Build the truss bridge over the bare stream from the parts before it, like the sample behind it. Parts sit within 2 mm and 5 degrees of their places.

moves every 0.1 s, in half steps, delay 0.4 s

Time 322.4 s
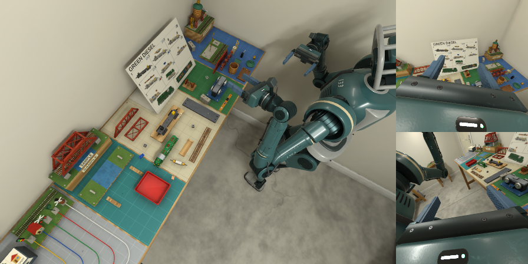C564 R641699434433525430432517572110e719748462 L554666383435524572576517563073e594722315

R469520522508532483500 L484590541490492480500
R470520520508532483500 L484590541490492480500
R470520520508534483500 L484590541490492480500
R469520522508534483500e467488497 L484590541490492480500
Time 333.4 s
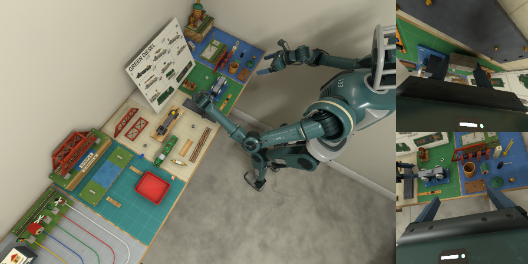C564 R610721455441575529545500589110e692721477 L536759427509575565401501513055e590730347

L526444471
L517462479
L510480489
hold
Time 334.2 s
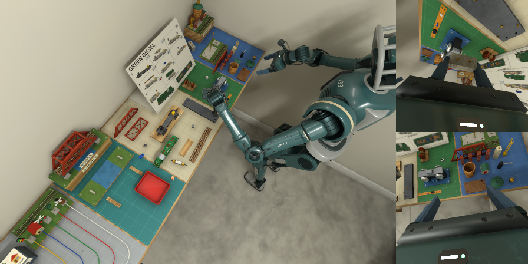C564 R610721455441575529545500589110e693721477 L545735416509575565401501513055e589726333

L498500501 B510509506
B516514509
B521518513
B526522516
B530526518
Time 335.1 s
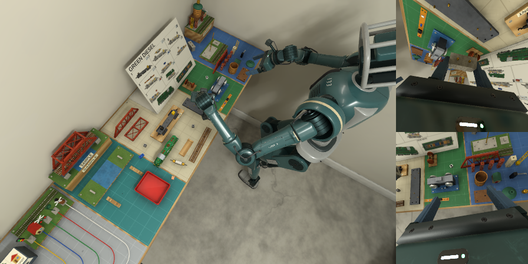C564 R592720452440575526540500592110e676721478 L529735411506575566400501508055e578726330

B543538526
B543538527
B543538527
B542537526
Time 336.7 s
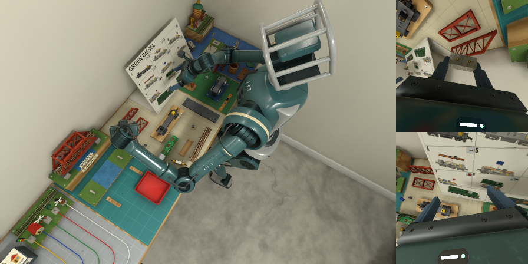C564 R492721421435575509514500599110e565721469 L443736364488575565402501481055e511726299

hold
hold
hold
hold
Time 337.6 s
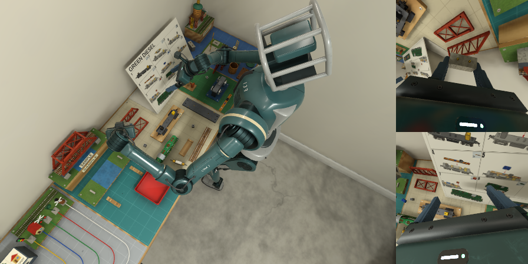C564 R489721420435575509513500599110e560721467 L440735362488576564402501480055e508726297

L506498451468514499500e485458484
L501500450468514499500e487452480
L495504448467514500500e488452482
L491506449468512502500e490460488
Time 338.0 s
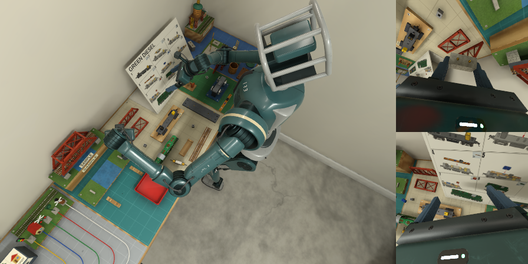C564 R489721420435575509513500599110e560721467 L442734353494587549401499488055e506720294

L488508448469512503500e491470494
L483508449467514505500e491472497
L481510448467514505500e492474498
L479510449467514505500e494484502
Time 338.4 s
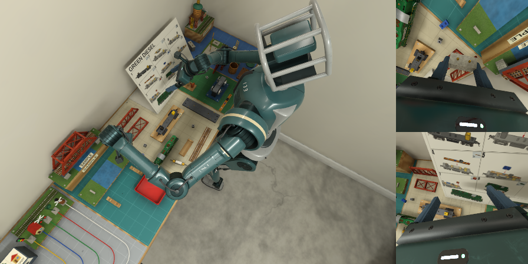C564 R489721420435575509513500599110e560721467 L442735342498596526400498500055e503710290

L480512451468514506500e493492504
L480512451468512506500e493494504
L479510449468512506500e496490500
L476508449467514505500
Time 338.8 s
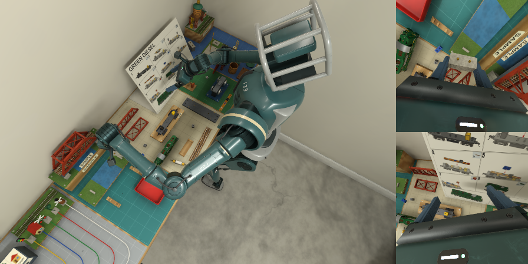C564 R489720420435575509513500599110e560721467 L438737330496600502401496511055e501703289

L477508450467514505500
L476510451468514506500
L472512449469514508500
L467516450469514508500
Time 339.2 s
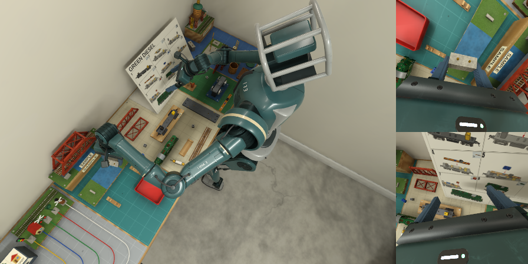C564 R489721420435575509513500599110e560721467 L433739319491597479403496523055e500701290

L463518450468514509500
L454522451469514511500
L449526450470514512500
L446528454473514513500
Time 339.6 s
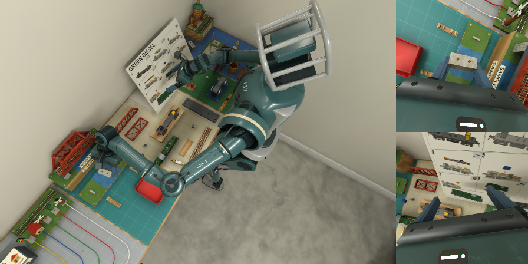C564 R489720420435575509513500599110e560721467 L427742308483589457406498534055e500701290

L451530460475514514500
L467532474483510511500
L481534486492504505500
L492520495
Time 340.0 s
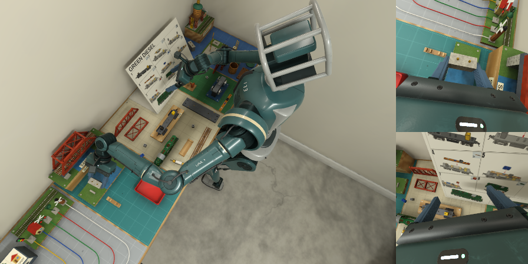C564 R489721420435575509513500599110e560721467 L417747297471575440410500544055e499702292

hold
L501500502500500500500
hold
L500502500
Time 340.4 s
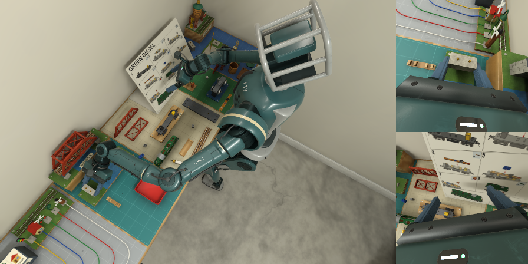C564 R489721420435575509513500599110e560721467 L410754291463566434413500549055e498706295

L501510502
L501518502
L500516500e497496502
L500512500e497490499
L502508499500500500500e497494499
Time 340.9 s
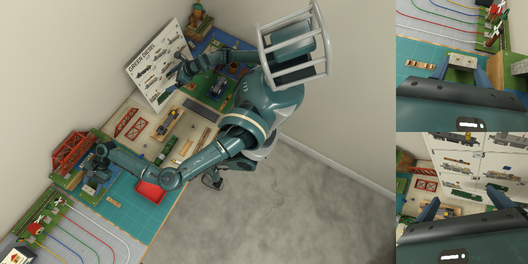C564 R489721420435575509513500599110e560721467 L410754291463566434413500549055e498706295

L502510499e498498501
L500510500
L500508500
L500506500
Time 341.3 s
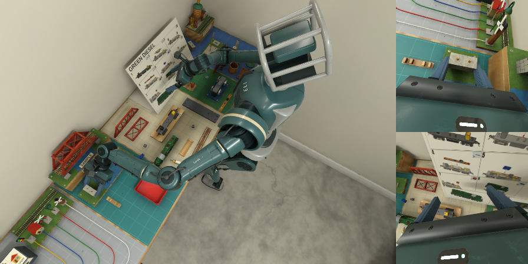C564 R489721420435575509513500599110e560721467 L410758292463566434413500549055e497706296

hold
hold
L500504500502500499515
L500502500
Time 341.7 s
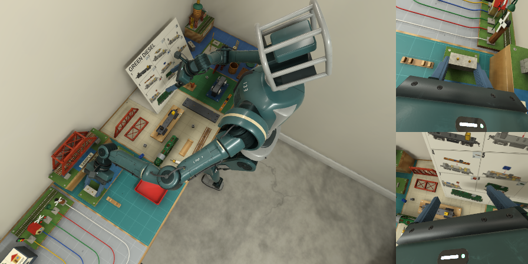C564 R489720420435575508513500599110e560721467 L410759291463565434413500550055e497705296

hold
L500498500
hold
hold
hold
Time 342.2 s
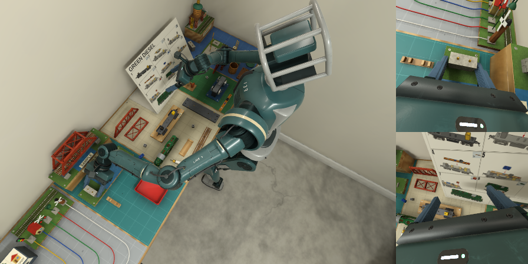C564 R489721420435575509513500599110e560721467 L410760291463566434413501550068e497706296

hold
R520484509500504500460e499480520 L503466505
R542468521499508498460e499458543 L507436510500502500500
R562458536499512498460e504442557 L519434521500510500500
R573456550501518497460e512432566 L529448534502520499500
R576460563500522496460e524428570 L536460541502530499500
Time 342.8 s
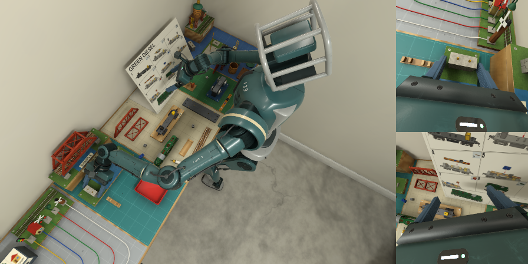C564 R490720420435575509514500599110e560721467 L411759292463566434413501550070e497706296

R576466573498522497460e540426577 L542470547501536497500
R569478581498524497500e557432580 L544478550502536496500
R561490591498526494500e572436578 L544480553502536496500
R553502597498526494500e589438571 L544484550501536497500
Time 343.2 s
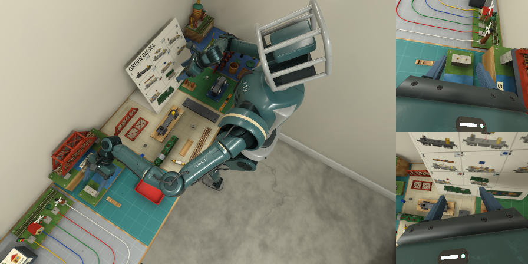C564 R504711429437576516525500597074e561709479 L415745297456566440419500559070e500700289

R546512601498528497500e601446563 L546486549502536496500
R539522604498528497500e607454555 L547486551502536496500
R530530602498526497500e603470541 L545490552500538496500
R523534602498524497500e590494525 L544488550500538496500
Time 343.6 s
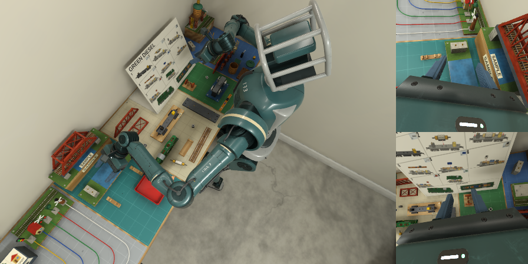C564 R518707448443578526542501591039e573694496 L425740308442568455439501579070e507694279

R519540602498524497500e579510515 L544488550502536496500
R510546601498524497500 L545488552502536496500
R503550596500522496500 L547488551500536496500
R496558593500520496500 L547488551500536496500
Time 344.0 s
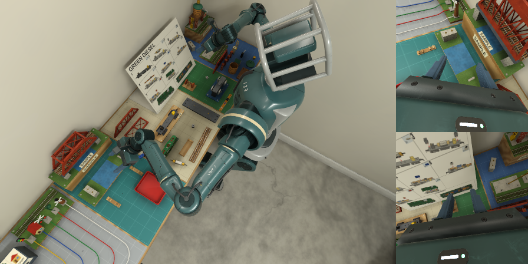C564 R526712470451580535560501580039e596685508 L435737320434570473464502593070e513688273

R490562588499518498500 L547488551502538496500
R482566583500516500500 L549490549502538496500
R476568577500516500500 L549490549501536497500
R471570569499514498500 L548492552500536496500
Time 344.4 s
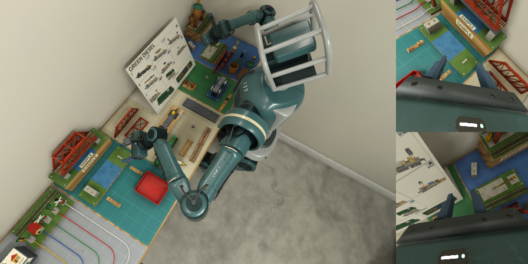C564 R528723492460582542573500568039e611688511 L446734331431572492491502600070e518683269

R468566561499510498500 L550494551500536496500
R473552546500508500500 L551494550500536496500
R482536531500506500500 L551496550500536496500
R490516514 L548498548501536497500
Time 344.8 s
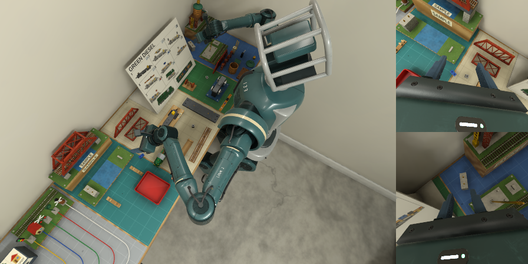C564 R524738510467583546581500558039e614692511 L457731342433574512520501598070e522678267

L545500544499532498500
R499500498 L538500533499526498500
L525500524499518498500
L512500511501508497500
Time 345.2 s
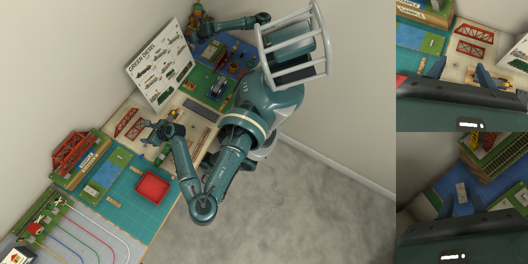C564 R519749520471583547584500554039e609697509 L468730353442576530546501589070e524677266

L503500505
L500500500500500500500
hold
R498502501
